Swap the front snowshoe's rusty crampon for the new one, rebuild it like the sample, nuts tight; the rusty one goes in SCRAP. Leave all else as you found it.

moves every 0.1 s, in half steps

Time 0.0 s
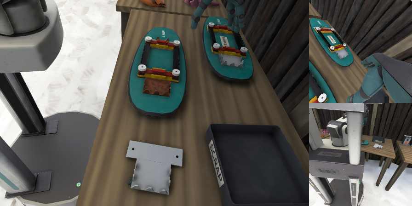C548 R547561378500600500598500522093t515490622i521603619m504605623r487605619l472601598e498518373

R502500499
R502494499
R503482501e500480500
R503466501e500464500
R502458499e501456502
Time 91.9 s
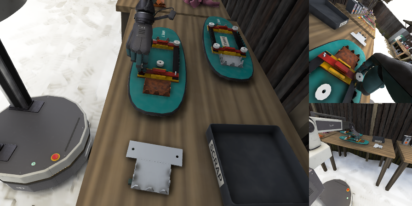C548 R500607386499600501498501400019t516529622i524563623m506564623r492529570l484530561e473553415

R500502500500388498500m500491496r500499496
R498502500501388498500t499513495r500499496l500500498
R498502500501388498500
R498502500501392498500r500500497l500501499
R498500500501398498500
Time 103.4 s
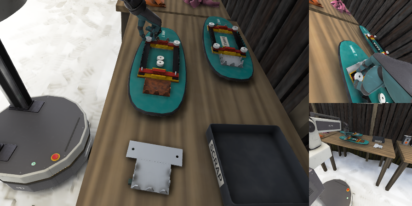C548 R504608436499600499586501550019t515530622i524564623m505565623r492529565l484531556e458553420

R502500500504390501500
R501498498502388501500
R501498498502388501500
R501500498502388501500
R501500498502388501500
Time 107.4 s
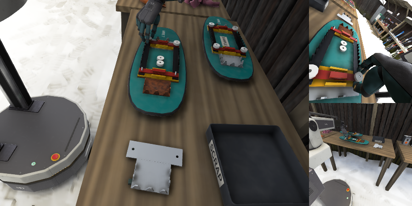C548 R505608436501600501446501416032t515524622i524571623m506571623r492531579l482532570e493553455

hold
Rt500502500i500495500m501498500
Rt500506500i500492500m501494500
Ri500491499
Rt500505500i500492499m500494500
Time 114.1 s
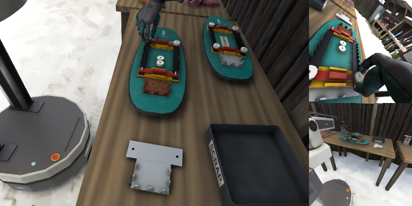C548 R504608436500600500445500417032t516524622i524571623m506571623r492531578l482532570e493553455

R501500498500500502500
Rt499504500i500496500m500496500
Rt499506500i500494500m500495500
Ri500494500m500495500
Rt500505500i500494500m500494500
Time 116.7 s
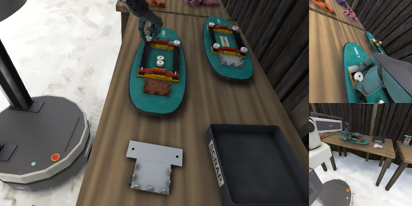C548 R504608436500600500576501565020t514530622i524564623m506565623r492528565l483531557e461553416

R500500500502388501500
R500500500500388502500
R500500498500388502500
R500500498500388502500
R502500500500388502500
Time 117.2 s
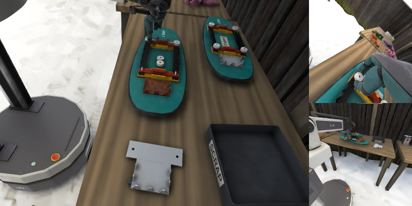C548 R504608435500600500479500598020t514529622i524564623m506564623r492528565l483531557e489553411

R502500500500392502500
R500500500499426502500
R500500498499470502500
hold
R500500498
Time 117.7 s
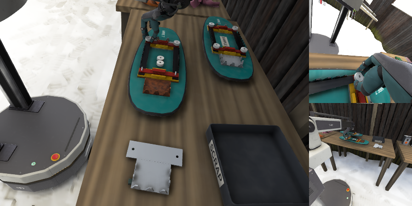C548 R504608435500600501431499572020t515529622i524564623m506564623r492528565l483531557e502554418

Rt502513497i498493499m500495498
Rt501505499i499497500m500498499
Rt500500499i501500500m500501500r500500501
R500498500500502500500t500500499i501501500r500500501
R500496500500504500500t500500499m500501500r500500499
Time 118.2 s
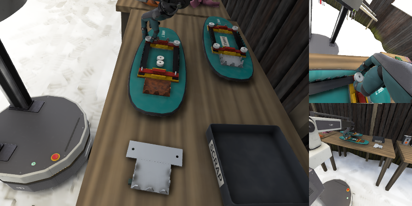C548 R504608436499600500431499573023t515527622i525565623m506565623r492528566l483531557e502554418

R500494498500518500500t499500500i500502500m500501500r500500499
R500494498500536500500t500499500i500503500m500503500
R500496498500566500500t500496500i500505500m500505500r500500503l500500502
R500500500500596500500t501497500i499504500m500505500l500500508
R500500498500610500500t501499500r499502507l500500506
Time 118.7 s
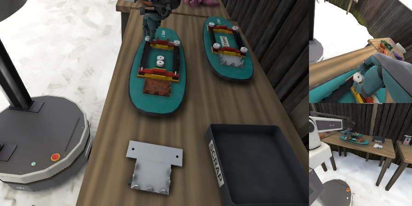C548 R504607436499600500475500597031t514524622i524570623m506570623r492528568l483530559e491553412

R500500500500612500500l500500506
R500500500500614498500r499501504l500502507
R500500500500614498500i500501500r500501503
R500500500500612498500r500501503l500501505
R500500500498612499500m501500500r500501502l500501502
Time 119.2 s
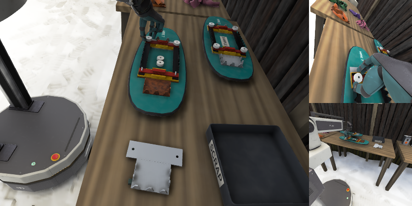C548 R504606436498600501573501568032t515524622i524571623m506571623r492530576l482532568e463552415

R502500500498608499500r500501502l500501502
R502500500500602498500l500501502
R502500500498598499500
R502500500498598499500
R504498499498600499500
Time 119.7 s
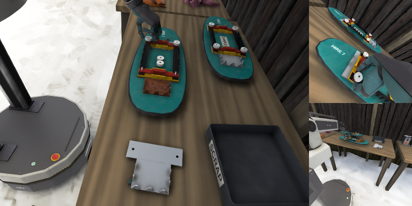C548 R504607436499600502598502478032t515524622i524571623m507571623r492531578l482532570e452552434

R504498499496606499500
R504500499496612501500
R504500499498614500500
R503500497496614501500
R503500497497614503500
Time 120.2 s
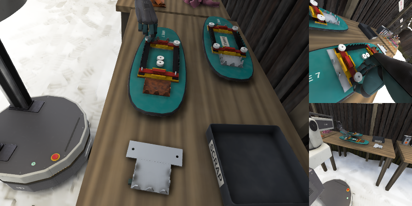C548 R504607436500600502530501405032t515524622i524571623m507571623r492531578l482532570e469552454

R503502497499614502500
R501504498499612502500
R501506498499598504500
R503502497499556504500
hold
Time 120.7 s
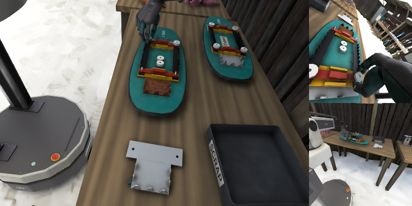C548 R505608436500600500445500416032t515524622i524571623m507571623r492531578l482532570e493553455

hold
Ri500496500m500499500
Rt500504500i500493500m500495500
Rt500505500i500491499
Ri500492499m500495500
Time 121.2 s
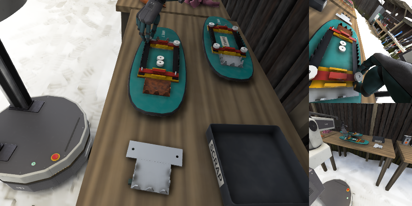C548 R505608435499600500444500417025t515527622i524566623m507568623r492531578l482532570e493553455

Rt500504500i500498500
Rt500500499i499498500m500499500
Rt500505498i499496499m499497498r500499498l500500499
Rt501509497i499493499m499494498r500499496l501499496
Rt501510498
R500500500500482500500t501509498r500499496l502499496
R500502498500456498500t501508498r500499496l502500496
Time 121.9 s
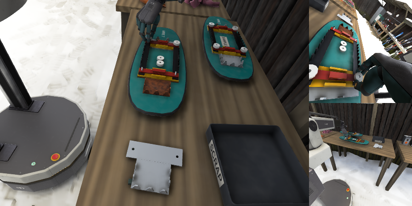C548 R505608435499600500446500416020t515530621i524564623m506566623r492531575l483531566e492554455

R500502498501428498500t500509497m500495498r500499496l501500496
R500502500502404500500t500511497i499494499m500495498r500499496l501499496
R500502500500392500500t500512496i498493498m500494497r500499496l500499496
R500500500500388500500r500499496l500500496
R500500500500388500500r500499496
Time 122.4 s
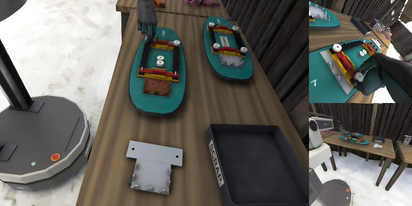C548 R505608436499600501535501406020t516530621i524564623m506565622r492529569l483530559e468553454

R500502500501388498500i499492498r500499496
R498502500501388498500t499512496m501494498r500500496l500500499
R498500500501388498500
R500500498502392500500
R500500498502398500500
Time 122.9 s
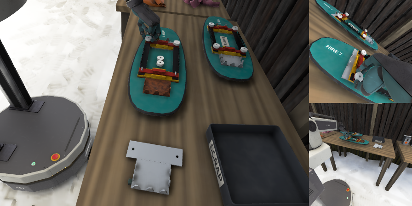C548 R504607436498600500597502474019t515531621i524564623m506566623r492528565l483531557e453552434

R500500498503402497500
R500500498504400499500
R500500498502398500500
R500500498504392499500
R501500498504388501500
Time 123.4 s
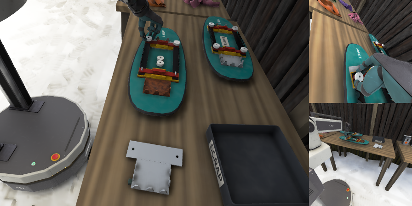C548 R504607436500600499570501572020t514530621i524563623m507566623r492528565l483531557e463553415

R501500498502388501500
R501500498502390501500
R501500498502390501500
R501500498500388502500
R501500498499388502500t502512497r500501498
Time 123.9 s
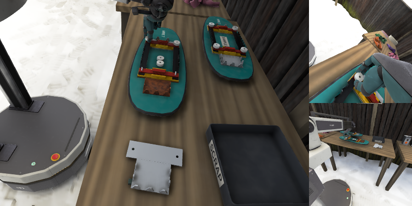C548 R504608435501600500471500596020t514530621i524563623m507566622r492528565l483531557e491553412

R502498500500402502500
R502498500501446504500
hold
R500500498499498502500t499512496i499494499
Rt499508497i499496499m500496499
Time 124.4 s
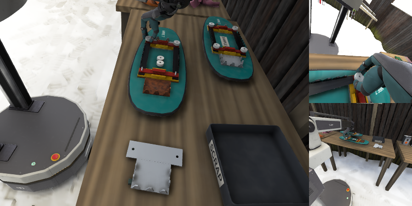C548 R504608435499600500431499573020t516529622i524563623m507565622r492529564l483531557e502554418

hold
Rt500506498i499497499m500497499
Rt500502500i500499500m500499500r500500499
R502500500500502500500t500500501i500501500m500501500r500500501
R502496500r499500500
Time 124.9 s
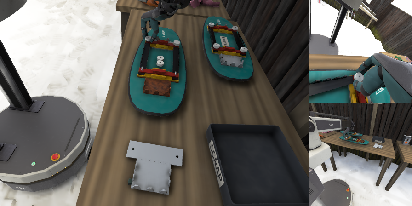C548 R504608436499600500432499573022t516528622i524564623m507566623r493529564l483531557e502554418

R500494498500506500500t500499500i500501500m500501500r500500499
R500494498500524500500i500501500r500500499
R500496500500548500500t500497499i500504500m500504500
R500498500500578500500
R500500498500602500500m500502500
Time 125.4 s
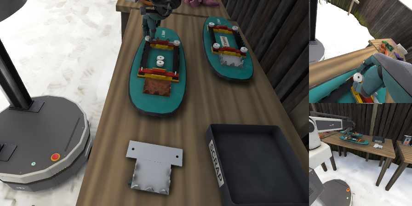C548 R504606436499600500472500596030t515525622i524568623m507570623r493529564l483531557e494552413

R500500498500612498500i500502500r500500503l500500502
R500500500500614498500i500502500r499501507l500500506
R500498500500612498500i500502500m500501500r499501505l500499507
R500500500500614498500l500501508
R500500500500614498500r500501503l500501505
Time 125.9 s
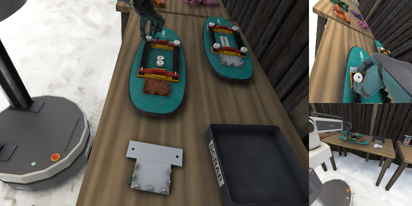C548 R504606436498600500572501570031t515524621i524571623m507571623r492530571l482531564e466552414

R500500500500610498500r500501503
R502500500500606498500r500501503l500501502
R502500500498600499500r499501503l500501502
R502500500498598499500l500501502
R502500500498598499500r500500502l500501502
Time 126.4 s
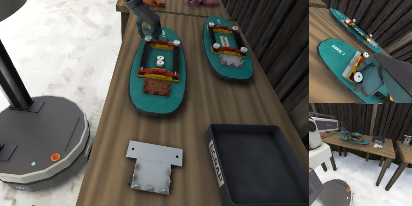C548 R504606436499600502598502480032t515524621i524571623m507571623r491531576l482532568e452551432

R504500499496602499500r500500502l500501502
R504498499496608501500
R504498499498612500500l501500502
R503500497496614501500
R503500497496614501500
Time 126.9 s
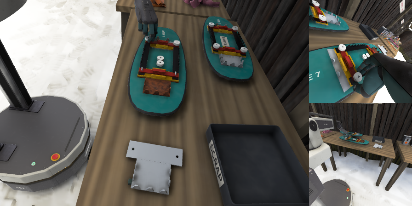C548 R504606436500600502532501405032t515524621i524571623m507571623r491532578l482532570e465552452

R504500499499614502500l500500501
R501504498499614502500
R501506498499612504500
R501504498499582504500
R503500497499536504500
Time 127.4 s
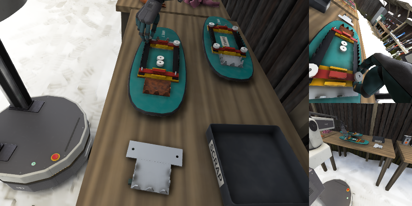C548 R504608436500600500445501416032t515524621i524571623m507571623r491532579l482532570e492553455

R501500498
hold
Rt500499501i500501500
Rt500503501i500497500m500496500
Rt500504500i500496500m500495500
Rt500505500m500495500
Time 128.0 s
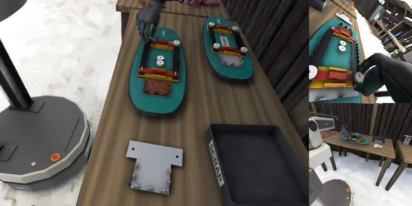C548 R505608436499600500444500417026t515527622i524568623m507567623r491532579l482532570e493553455

Rt500505500i500496500m500495500
Ri500496500m500495500
Rt500499500i500496500m499500500
Rt500502499i500498500m499498499
Rt500508497i499498499m500495498r500499498l501500499
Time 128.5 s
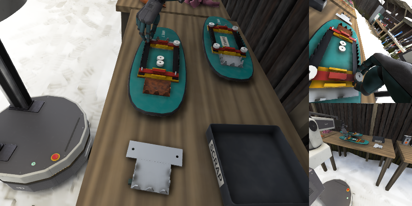C548 R504608435499600500445500417023t515528622i524565623m506566623r491532579l482532570e493553455

Rt501513496i499496499m500492497r500499496l501499497
Rm500493498l502499496
R500500498500484498500t500511497r500499496l502499496
R500500498500460498500t500510497i499495499r500499496l502500496
R501500498500432500500r500499496l501499496
